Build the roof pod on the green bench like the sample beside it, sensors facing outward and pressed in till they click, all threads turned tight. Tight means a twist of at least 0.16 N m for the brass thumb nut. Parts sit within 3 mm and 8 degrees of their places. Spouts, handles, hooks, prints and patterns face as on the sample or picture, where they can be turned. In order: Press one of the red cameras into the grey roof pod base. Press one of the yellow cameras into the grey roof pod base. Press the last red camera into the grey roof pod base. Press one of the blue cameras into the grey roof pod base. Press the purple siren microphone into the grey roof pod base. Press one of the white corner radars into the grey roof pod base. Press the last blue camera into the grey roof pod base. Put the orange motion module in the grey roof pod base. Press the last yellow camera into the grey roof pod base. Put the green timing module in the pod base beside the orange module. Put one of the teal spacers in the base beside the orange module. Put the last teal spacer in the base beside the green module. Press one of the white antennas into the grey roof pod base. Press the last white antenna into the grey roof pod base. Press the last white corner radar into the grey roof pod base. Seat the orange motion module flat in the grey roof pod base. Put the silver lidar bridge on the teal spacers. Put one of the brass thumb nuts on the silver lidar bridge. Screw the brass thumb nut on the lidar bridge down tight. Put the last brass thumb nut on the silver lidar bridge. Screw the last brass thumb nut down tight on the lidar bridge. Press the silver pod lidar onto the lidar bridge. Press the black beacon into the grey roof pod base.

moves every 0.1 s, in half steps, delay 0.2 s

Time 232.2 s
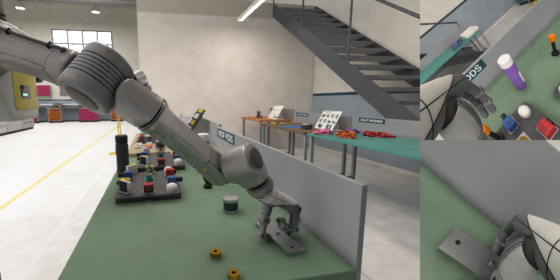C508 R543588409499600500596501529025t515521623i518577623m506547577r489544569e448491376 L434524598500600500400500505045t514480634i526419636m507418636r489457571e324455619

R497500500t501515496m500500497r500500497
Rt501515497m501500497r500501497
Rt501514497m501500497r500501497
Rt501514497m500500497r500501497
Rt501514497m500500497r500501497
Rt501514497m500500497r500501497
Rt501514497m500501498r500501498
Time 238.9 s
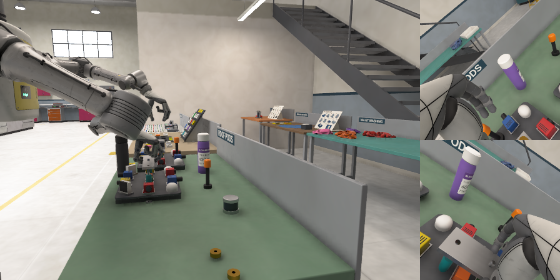C508 R440562511501600509598498518025t515521622i518577623m507548568r489546560e447510419 L434524598500600500400500505045t514480634i526419636m507418636r489457571e324456619

R499534499t501514497e494510500
R497526497t501514497
R497524497t501514499
Rt501513499
Rt501513499
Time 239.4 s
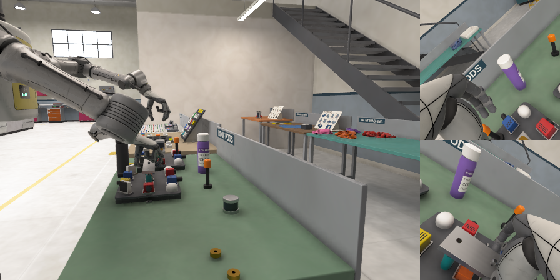C508 R440567511501599511598497518025t515522620i518577622m507548568r489546560e446513418 L434524598500600500400500505045t514480634i526419636m507418636r489457571e324456619

Rt501514499
Rt501514500
R497516497t501514500
R497500497t501514500
R497480497t501514499
R499462499t501515497
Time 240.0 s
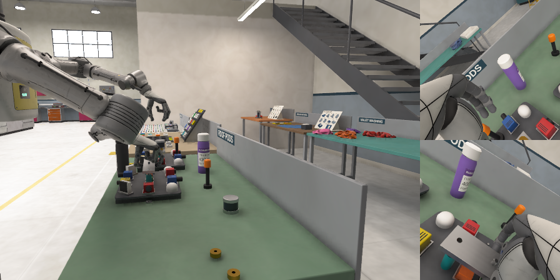C508 R440567511501599510598497518025t515521621i518576622m507548568r489546560e446513418 L434524598500600500400500505045t514480634i526419636m507418636r489457571e324456619

R497452497t501515497
R496466499t501515497e509482505
Rt501514497e506486505
R499496499t501514497
Rt501514497
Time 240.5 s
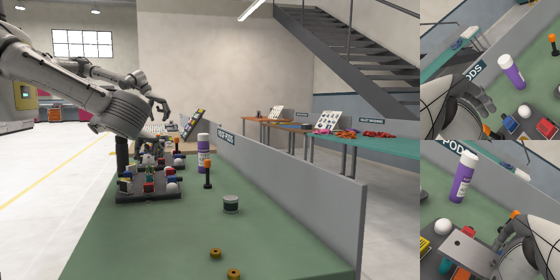C508 R440560511501600510598498518025t515521622i518577623m507548568r489546560e447510418 L434524598500600500400500505045t514480634i526419636m507418636r489457571e324455619

R500498497t501514497
R497506497493498499500t501514497
R496516496487498499500t501514497
R497516497t501515497
R499516499t501515497
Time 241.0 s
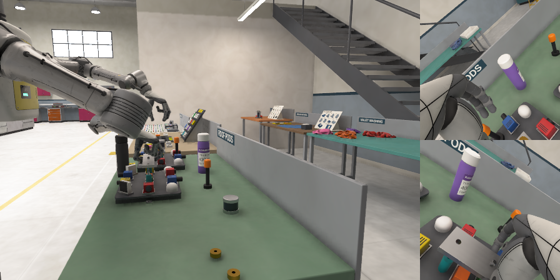C508 R440562510501600505598498519025t515521622i518577623m507548568r489546560e447510420 L434524598500600500400500505045t514480634i526419636m507418636r489457571e324455619

R497526497499500499500t501514497
R498534496t501514497
R500526497t501514497
R499512499t501514497
Rt501514497
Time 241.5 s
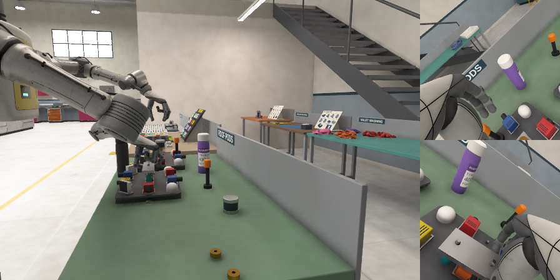C508 R440569510501600503598498519025t515521622i518577623m507548568r489546560e445513421 L434524598500600500400500505045t514480634i526419636m507418636r489457571e324455619

Rt501514497
Rt501514497
Rt501514497
R498498496t501511498i501489497
R500498497t500504499i500496499
Rt500499500i501500500
Ri500501500
hold
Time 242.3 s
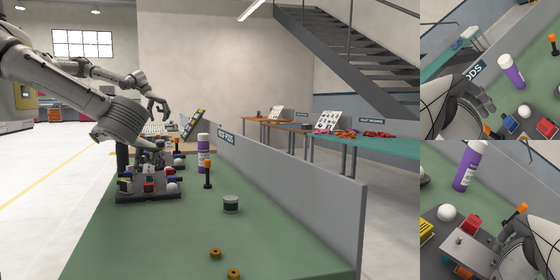C508 R440570510501600503598498519027t515520622i517578623m507548568r489546560e445513421 L434524598500600500400500505045t514480634i526419636m507418636r489457571e324456619

Rt500499500i500501500
Rt500497501i500503499
Rt498493505i499508503m500499504r500499503
Rt498491508i499510507m500499506r500498506e491516498
Rt497489509i500508509m500500506r500497507e474546490
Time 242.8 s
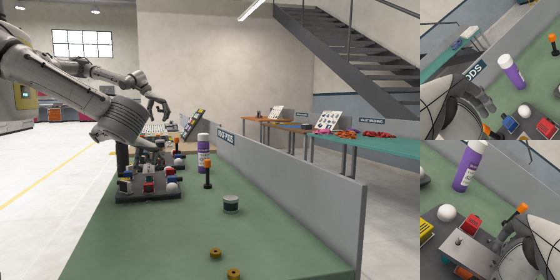C508 R440570510501600503598498519033t514516624i517582624m507548569r489546561e445513421 L434524598500600500400500505045t514480634i526419636m507418636r489457571e324456619

R499500499t498494506i500504507m500500507r500499506e455568487
Rt499498503i500505505m500500506r500499505e447574490
Rt500501501e444570493
Rm500500502e450558496
hold
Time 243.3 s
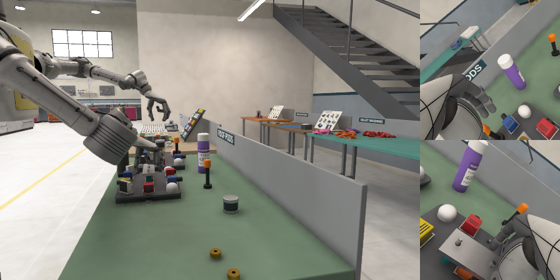C508 R440570511501600503598499519048t511507634i516595635m507547579r489543571e434529418 L434524598500600500400500505045t514480634i526419636m507418636r489457571e324456619

hold
R500498497
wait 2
Rm500500501
Rt499496501i502505501m499500511
Rt498490501i505510501m498511534
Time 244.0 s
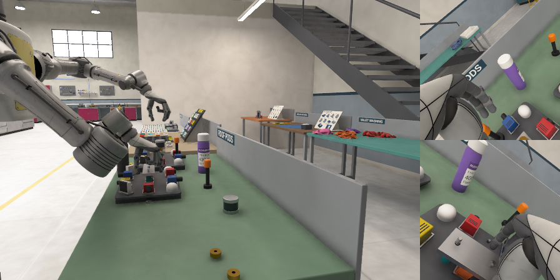C508 R440570510501600503598498519048t511507634i516595636m507547580r489543571e431533417 L434524598500600500400500505045t514480634i526419636m507418636r489457571e324456619

Rt498486499i506511500m499542549
Rt498488498i507511498m501556539
Rm500551522
Rm502541512
Rm501525502
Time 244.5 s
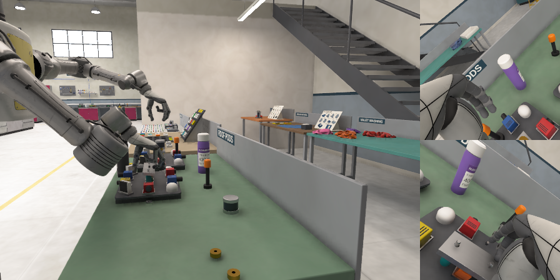C508 R439568510502600503598497519094t509491633i525611635m506591633r489543571e431532418 L434524598500600500400500505045t514480634i526419636m507418636r489457571e324456619

Rm501508499
Rm500502500
R496490496t501506501i500494501m500495500
R497480497t501509501i500490501m500492500
R504464496500498500500t502511500i500488500m500490500
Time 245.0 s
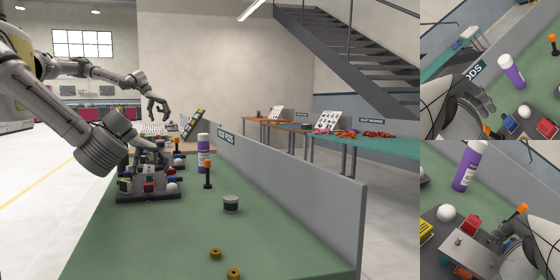C508 R440569510501600503598498519104t509492633i525610635m507613635r489543571e431533417 L434524598500600500400500505045t514480634i526419636m507418636r489457571e324456619

R512444487500494500500t502511500i500489500m500489500
R526438467500488500500t502510500i500490500m500489500
R546454442500482500500t502510500i500490500m500489500
R559476424500476500500t502511500i500490500m500489500e531456399
R566492417500474500500t502511500i500494500m500489500e525452385
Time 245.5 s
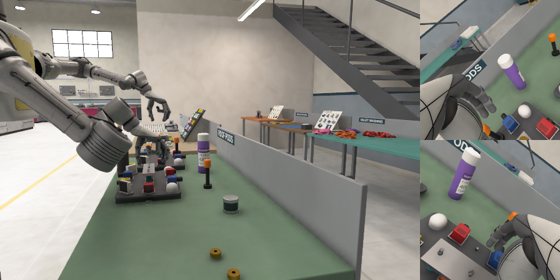C508 R446557504501600503596498527068t512509634i525592635m507595635r489543571e436527410 L434524598500600500400500505045t514480634i526419636m507418636r489457571e324456619

R566502417500472500500t501503500i500495500m500490500e512452385
R563508417500472500500t500502500i500496500m500495500e501452388
R562510416500472500500t500499500i500499500m500501500
R560512414500474500500t500507500i500497500m500498500r500501499
R559512413500474500500t500501500i500499500m500498500r500500501
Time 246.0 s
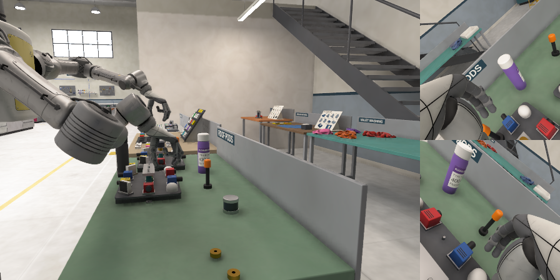C508 R462558484500600503587499549050t513517634i525583635m507583635r489543571e439517384 L434524598500600500400500505045t514480634i526419636m507418636r489457571e324456619

R556512410500472500500t500503500i500498500m500498500r500500501
R554512409500472500500t500499500e483436423
R550512408500474500500e485432433
R549512407500474500500
R546512407500472500500
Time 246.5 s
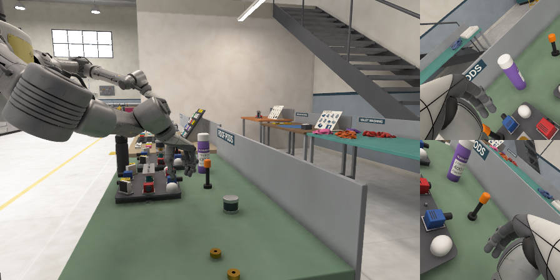C508 R479562459499600501570499571045t514520634i525581635m507582635r489543572e434498356 L434524598500600500400500505045t514480634i526419636m507418636r489457571e324456619

R541512406500472500500i500501500
R537512404500472500500
R536512403500472500500
R534510402499474499500
R531510399499474499500
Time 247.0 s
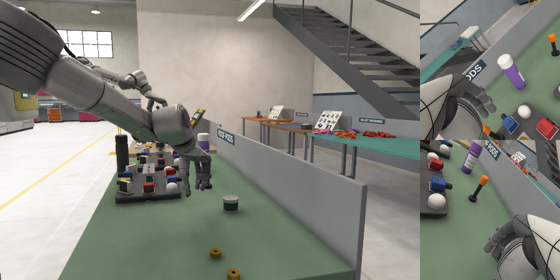C508 R489565436499600501551499586046t514520634i525582635m507582635r489543572e431483346 L434524598500600500400500505045t514480634i526419636m507418636r489457571e324456619

R528512399499474499500
R524512401497472500500
R521514401499472501500
R520516405499472501500
R518520414499474501500
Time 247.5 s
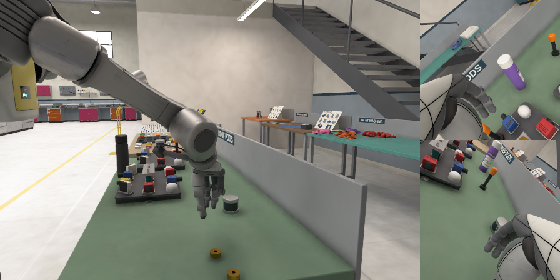C508 R499569406500600500527499596046t514520634i525582635m507582635r489543572e429475343 L434524598500600500400500505045t514480634i526419636m507418636r489457571e324456619

R513522431499480501500
R506518454500486500500
R503510476e511512512
R498504490
hold
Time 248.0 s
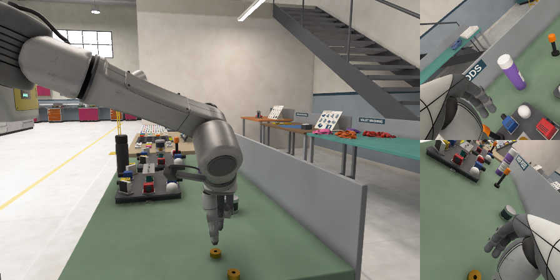C508 R503574390500600501511499599046t514520634i525582635m507582635r489543572e429482344 L434524598500600500400500505045t514480634i526419636m507418636r489457571e324456619

R497498500
hold
hold
R500498500500498500500
R499498501
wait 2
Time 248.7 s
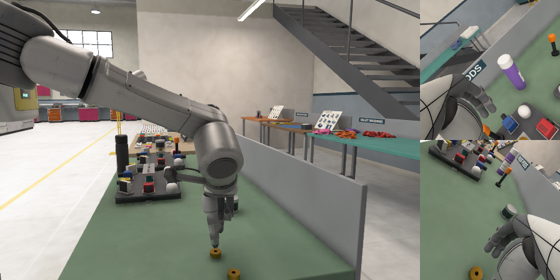C508 R503574389500600501510499599046t514520634i525582635m507582635r489543572e430482345 L434524598500600500400500505045t514480634i526419636m507418636r489457571e324456619

R496512502t500501500i500499500m500499500
R497528503497500500500t501504500i500495500m500496500
R497540503t501508500i500492500m500492500
R499540501t502510500i500490500m500490500
R497530500t502510500i500490500m500489500
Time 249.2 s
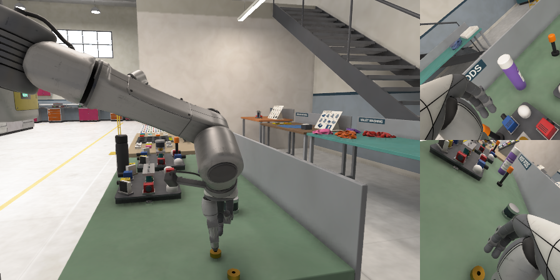C508 R503578390500600500510501600041t514522634i525579635m507579635r489543572e431486347 L434524598500600500400500505045t514480634i526419636m507418636r489457571e324456619

R497518500t501509500i500490500m500490500
Rt499496500i500495500m500495500
Rt500499500i500499500m500499500
Rt501508498i500498499m500498499r500500499
Rt501515497i499495498m500495498r500500497
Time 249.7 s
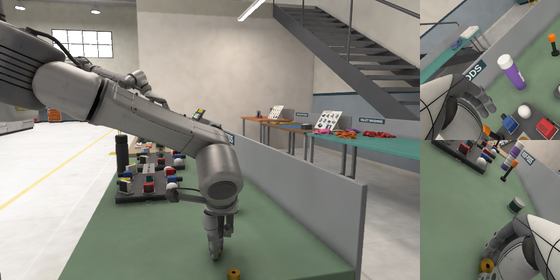C508 R503584390500600499510501599021t515529634i526566636m507567636r489543572e431489348 L434524598500600500400500505045t514480634i526419636m507418636r489457571e324456619

R497500500t501517495i499492497m500493496
Rt501515495m499492496r500500497
Rt501516496i498490497m499491497r500500497
Rt501515496r500500497
Rt501516495m500492497r500501497
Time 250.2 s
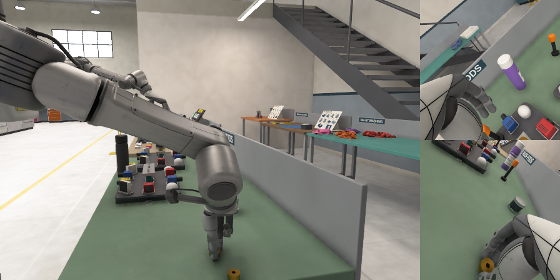C508 R502585390500600499510501599017t516532634i526566635m507566634r489543568e431489348 L434524598500600500400500505045t514480634i526419636m507418636r489457571e324456619

Rt501516495i499491497m500493497r500501497
Rt501516495r500501497
Rt501516495r500501497
R497496500t501516495
R497486503t500516495r500501498
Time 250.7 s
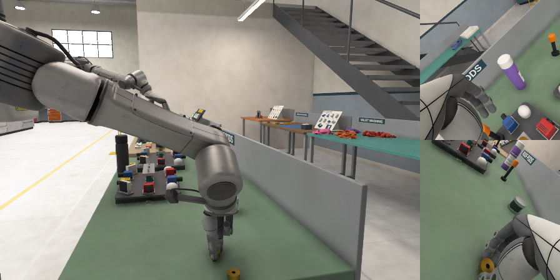C508 R502585390500600499510501599017t516532634i526566635m506565635r489544563e431489348 L434524598500600500400500505045t514480634i526419636m507418636r489457571e324456619

R493474510500498500500t500516495r500501499
R482466535500492500500t500516495r500501499e501474496
R469462561500486500500t500516495e508472500
R459464582500480500500t500516495e510478504
R453470592500476500500t500516495e515486511
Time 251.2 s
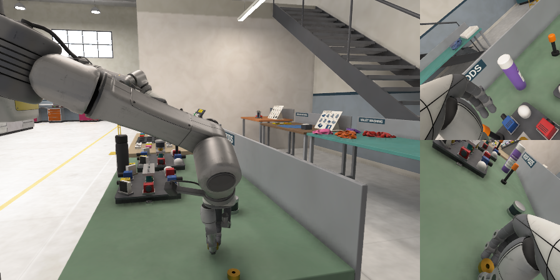C508 R500580395500600499506501600017t516532634i526566635m506565635r489546560e431484346 L434524598500600500400500505045t514480634i526419636m507418636r489457571e324456619

R452474596501476501500t500516495e515492516
R452474596501476501500t500516495e523492523
R452476596501476501500t500516495
R452474596501476501500t500516495
R452472596500476500500t500516495
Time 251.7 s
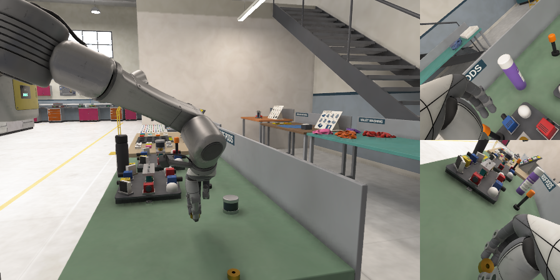C508 R489573418500600499487501599017t516532634i526566635m506565635r489546560e434480349 L434524598500600500400500505045t514480634i526419636m507418636r489457571e324456619

R449474596500476500500t500516495
R450476595501476501500t500516495e532504548
R452476596503476500500t500516495e534502552
R452476596503476500500t500516495e536504559
R450476595501476501500t499516495
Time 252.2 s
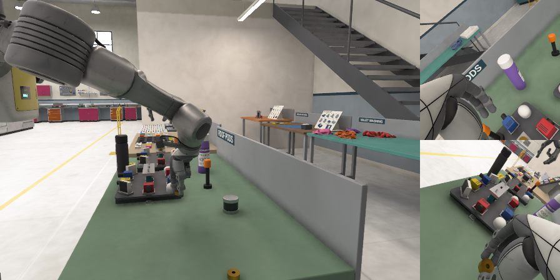C508 R475566446500600499462501593017t516532634i526566635m506565635r489546560e443480360 L434524598500600500400500505045t514480634i526419636m507418636r489457571e324455619

R452474596500476500500t499516495
R452474596500476500500t499516495
R452474596501478501500t499516495e533504580
R450476595503478500500t499516495
R450478595501476499500t499516495
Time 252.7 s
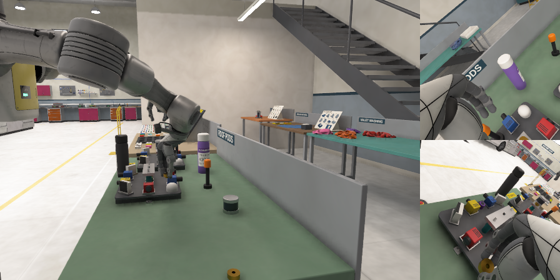C508 R463560470500600499444501583017t516532634i526566635m506565635r489546560e450482374 L434524598499600500400499505045t514480634i526419636m507418636r489457571e324456619

R451480593500476500500t499516495
R452488596501476501500t499516495
R452494596501476501500t499516495e512510607
R450498595501476499500t499516495
R450498595501476499500t499516495
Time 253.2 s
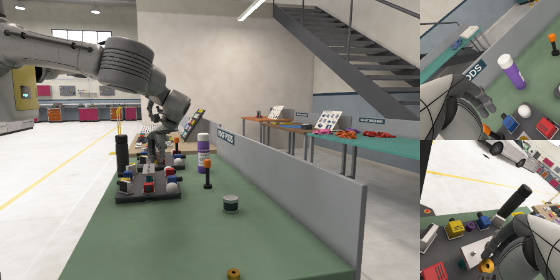C508 R450556497500600499427500569017t516532634i526566635m506565635r489546560e456484399 L434524598500600500400500505045t514480634i526419636m507418636r489457571e324456619

R453498589501478499500t499516495m500494497
R459500579501480499500t499516495
R470506554503486500500t499516495e488504570
R482508529501492501500t498516495e491502543
R493506510t498516495e494506522
